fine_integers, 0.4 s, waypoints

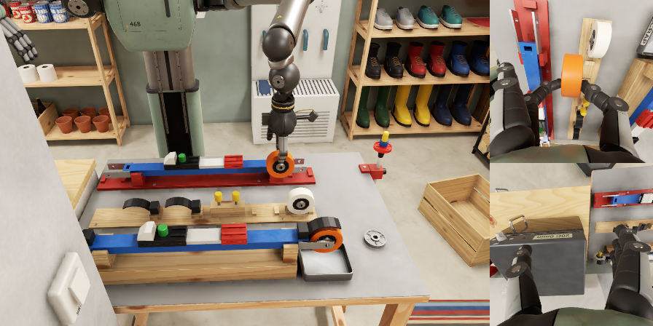R 503 -318 450, 0 0 -100, 0 100 0, 126, tips 0 -75 145, 23 74 147, 0 74 147, -23 74 147. L 592 395 173, 0 0 -100, 100 0 0, 22, tips 0 20 143, 23 -90 140, 0 -20 145, -23 -90 140. Base. Camera 1441 266 768, -81 3 -59, 4 100 -2
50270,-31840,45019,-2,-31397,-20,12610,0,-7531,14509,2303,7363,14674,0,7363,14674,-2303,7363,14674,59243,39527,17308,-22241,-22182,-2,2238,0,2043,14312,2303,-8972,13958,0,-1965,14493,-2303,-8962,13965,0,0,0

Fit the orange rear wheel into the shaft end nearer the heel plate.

50252,-31672,45067,0,-31405,0,12610,0,-7528,14510,2303,7360,14675,0,7360,14675,-2303,7361,14675,48355,47787,15693,-22320,-22087,57,776,0,-1578,12138,2303,-9015,13938,0,3182,10610,-2303,-8981,13975,-4,4,-4
